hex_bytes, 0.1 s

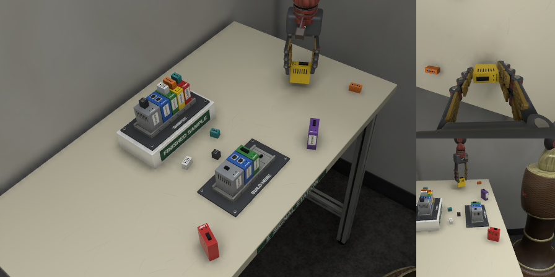R 197 876 1114, -1 100 1, -97 -1 24, 55. Camera 1842, -6 72 69, 100 8 0

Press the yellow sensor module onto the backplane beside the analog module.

8A98497E27FF7F8662A8E
